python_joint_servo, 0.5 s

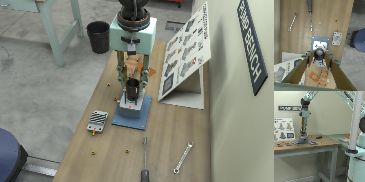R joints -11 49 83 1 48 -79, 912 170 162, 0 1 -100, -100 0 0, 48. Torso joints 164. Base. Camera 1027 -374 725, -12 67 -74, 98 20 2
arm.servo_j([-0.188, 0.857, 1.454, 0.009, 0.830, -1.385])
arm.gripper.move(0.048)
torso.move(0.164)
base.move(0.000, 0.000, 0.000)

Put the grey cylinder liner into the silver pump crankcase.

arm.servo_j([-0.188, 0.869, 1.461, 0.009, 0.810, -1.386])
arm.gripper.move(0.038)
